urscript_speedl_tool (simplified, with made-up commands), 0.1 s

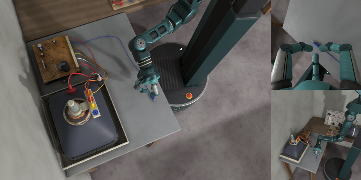R 124 1017 345, 19 89 -41, -42 45 79, 21, tips 0 -18 137, 16 9 137, -16 9 137. Base. Camera 1066, 5 94 33, 100 -5 0

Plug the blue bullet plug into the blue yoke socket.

speedl(in_tool([-0.023, 0.044, 0.064, 0.04, -0.05, 0.10]), a=5)
rq_move(220)
set_thumb([0.000, 0.000, 0.000])
set_index([0.000, 0.000, 0.000])
set_middle([0.000, 0.000, 0.000])
set_base([0.000, 0.000, 0.00])
